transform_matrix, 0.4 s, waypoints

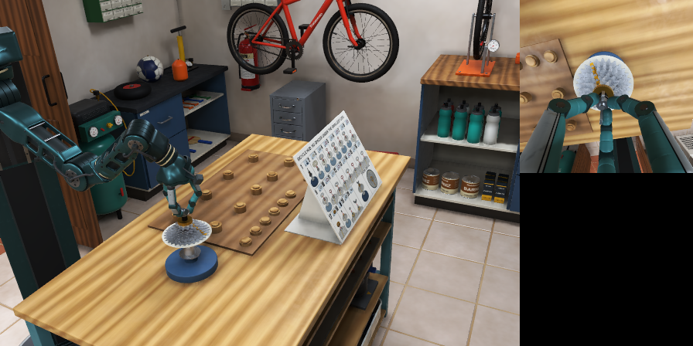R 541 325 193, 0 0 -100, -23 -97 0, 14, tips 0 -21 153, 9 5 151, -12 7 152. Base. Camera 1623 -67 849, -77 46 -45, 54 84 -7
matrix: 0.973 -0.229 -0.004 0.541 -0.229 -0.973 0.001 0.325 -0.004 0.000 -1.000 0.193; gripper: 0.014; thumb: 0.000 -0.021 0.153; index: 0.009 0.005 0.151; middle: -0.012 0.007 0.152
base: 0.000 0.000 0.000

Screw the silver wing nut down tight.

matrix: 0.975 -0.224 -0.004 0.540 -0.224 -0.975 0.001 0.331 -0.004 0.000 -1.000 0.199; gripper: 0.030; thumb: 0.000 -0.030 0.153; index: 0.020 0.012 0.151; middle: -0.023 0.013 0.151
base: 0.000 0.000 -0.001
